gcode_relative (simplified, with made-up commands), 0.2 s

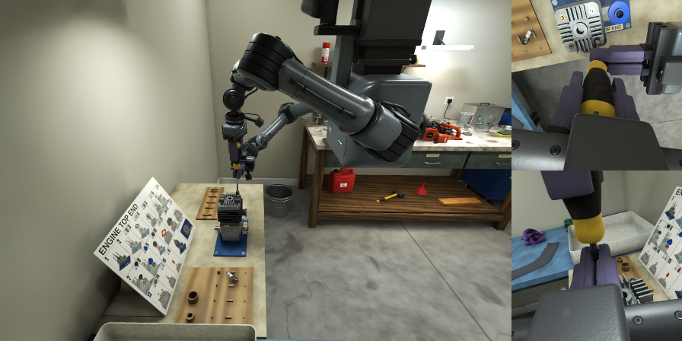R 434 -32 306, 18 98 0, 98 -18 0, 6. L 435 -30 387, 0 0 -100, -38 -92 0, 31. Base. Camera 354 832 772, 1 -89 -46, -100 -1 0

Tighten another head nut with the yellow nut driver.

T1 G91 G1 X0.0 Y0.0 Z0.0 A0.0 B0.0 C0.0 S4.0
T2 G91 G1 X0.0 Y0.0 Z0.0 A-0.1 B0.1 C-23.1 S25.0
